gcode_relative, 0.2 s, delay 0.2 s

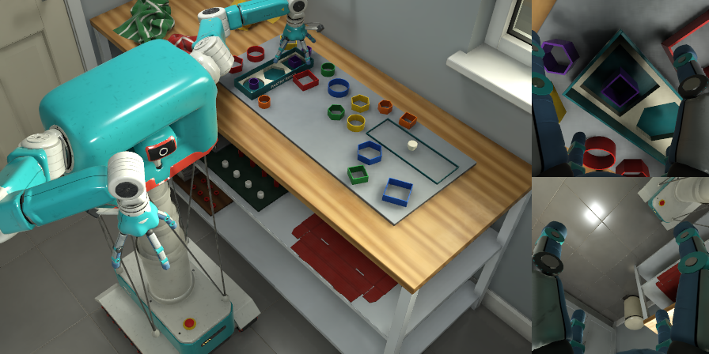R 430 -241 387, 0 0 -100, 0 100 0, 126, tips 0 -73 123, 72 0 123, 0 72 123, -72 0 123. L -121 738 72, 1 1 -100, 100 -5 1, 126, tips 0 72 123, 91 0 113, 0 -72 124, -90 0 113. Base. Camera 1184 -561 1459, -50 44 -75, 67 74 -2

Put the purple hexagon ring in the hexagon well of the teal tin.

T2 G91 G1 X-0.4 Y1.4 Z0.7 A0.0 B0.0 C-1.5 S106.9
T2 M100 (thumb) 0.0 -7.9 0.2
T2 M100 (middle) 0.0 8.8 0.1
